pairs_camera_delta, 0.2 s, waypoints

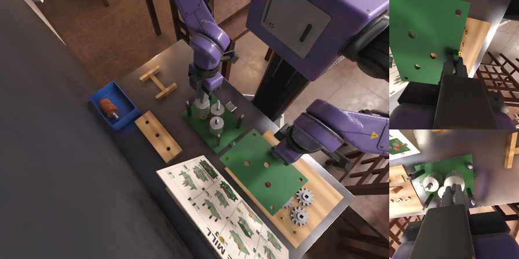R 26 -109 622, -4 44 90, -63 -70 32, 9. L 238 65 520, 7 35 94, 76 -62 17, 10. Base. Camera 736, -6 -35 -93

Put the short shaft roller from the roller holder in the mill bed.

R: position x=+1 y=+1 z=+7 rotation rx=+0.1 ry=-0.7 rz=+0.2 grip=-9 | L: position x=+1 y=-2 z=-3 rotation rx=+0.1 ry=-0.3 rz=+0.7 grip=-10 | base forward=+0 left=+0 turn_left=+0.0
